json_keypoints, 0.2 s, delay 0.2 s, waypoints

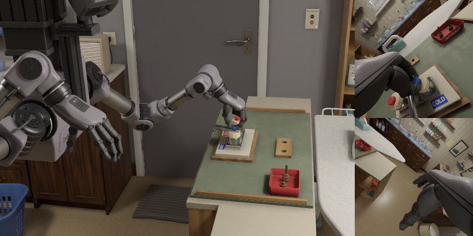R 305 -370 417, 0 0 -100, 100 0 0, 96, tips 15 -12 123, 26 105 124, 5 106 125, -16 106 122, -40 102 103. L 537 442 127, 1 4 -100, -100 2 -1, 15, tips 15 -28 124, 22 -60 125, 5 -57 126, -12 -42 56, -28 -39 51. Base. Camera 728 -1313 927, -21 89 -40, 98 21 -4
{"right": {"points": [304.9, -370.1, 536.7, 246.9, -370.2, 416.7, 362.9, -370.2, 416.7], "thumb": [15.0, -12.0, 123.1], "index": [25.9, 105.4, 124.4], "middle": [5.0, 106.3, 125.3], "ring": [-16.1, 106.2, 121.7], "little": [-39.7, 102.0, 103.2]}, "left": {"points": [535.8, 436.9, 247.0, 519.0, 442.5, 127.0, 554.3, 441.7, 127.3], "thumb": [15.1, -28.5, 124.5], "index": [21.6, -60.5, 125.5], "middle": [5.0, -57.3, 125.5], "ring": [-11.7, -42.3, 56.1], "little": [-27.6, -39.3, 51.4]}, "base": [0.0, 0.0, 0.000]}

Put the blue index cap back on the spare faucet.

{"right": {"points": [304.7, -369.9, 536.5, 246.7, -369.9, 416.5, 362.7, -369.9, 416.5]}, "left": {"points": [535.7, 437.3, 242.5, 525.6, 442.9, 122.6, 546.8, 442.5, 122.7], "thumb": [16.3, -45.8, 119.4], "index": [20.6, -51.7, 122.6], "middle": [5.0, -49.2, 122.1], "ring": [-11.5, -42.1, 56.1], "little": [-27.3, -39.2, 51.8]}, "base": [0.1, -0.1, -0.001]}
